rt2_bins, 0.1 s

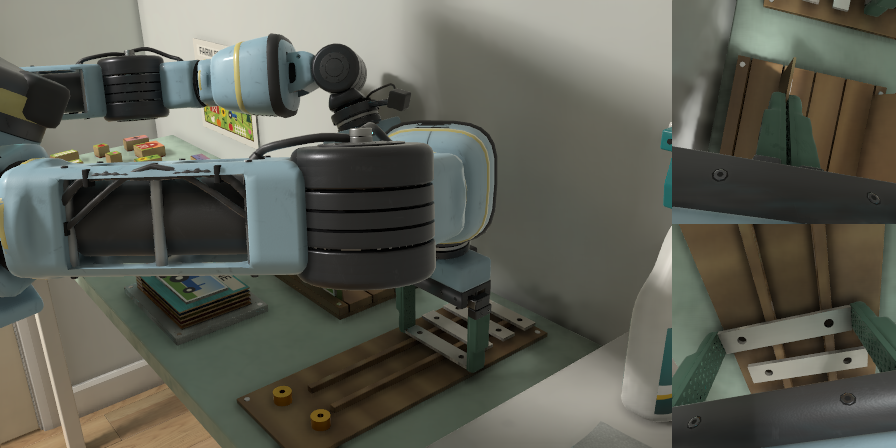R 551 -309 805, 0 0 -100, -4 100 0, 103. L 642 -106 889, 2 -49 -87, -100 0 -2, 1. Base. Camera 40 -853 1278, 52 76 -39, 81 -58 -5

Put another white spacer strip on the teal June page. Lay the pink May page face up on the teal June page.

0 126 129 133 128 128 126 28 128 128 129 128 128 128 255 128 128 128
